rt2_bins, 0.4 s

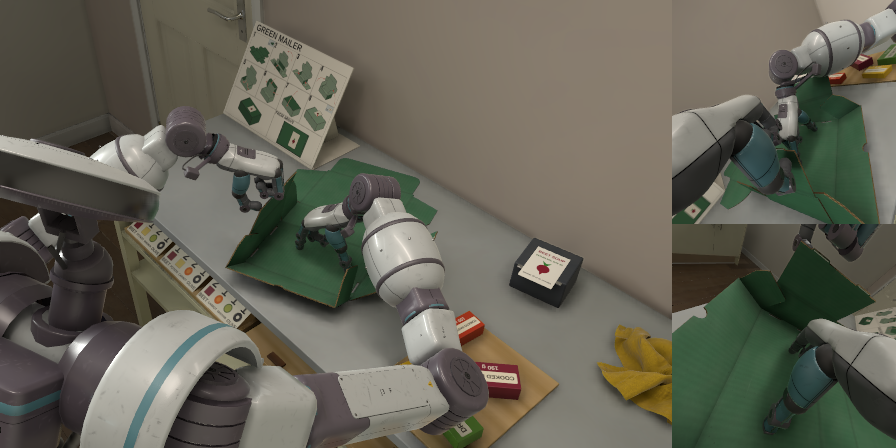R 758 -30 17, 0 0 -100, 14 99 0, 84, tips 20 -13 152, 18 128 153, 9 54 91. L 711 74 160, 13 -20 -97, -54 80 -24, 2, tips 24 -28 133, 30 -52 80, 8 -49 81. Base. Camera -271 -556 1059, 70 34 -63, 45 -89 2

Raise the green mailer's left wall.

0 128 128 128 128 128 128 83 128 128 128 128 128 128 128 128 128 130 156 129 129 129 140 252 128 128 128 128 128 128 128 128 128 128 128 128
